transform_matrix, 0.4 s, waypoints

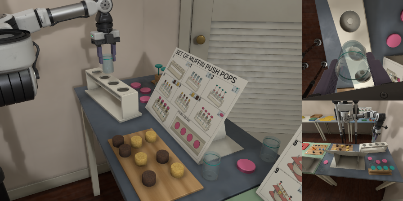R 605 375 219, 0 -1 -100, 99 11 0, 49. Base. Camera 268 -636 550, 43 78 -45, 88 -48 0
matrix: -0.112 0.994 0.002 0.605 0.994 0.112 -0.008 0.375 -0.008 0.001 -1.000 0.219; gripper: 0.049
base: 0.000 0.000 0.000

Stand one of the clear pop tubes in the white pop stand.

matrix: -0.112 0.994 0.003 0.603 0.994 0.112 -0.001 0.494 -0.001 0.003 -1.000 0.206; gripper: 0.039
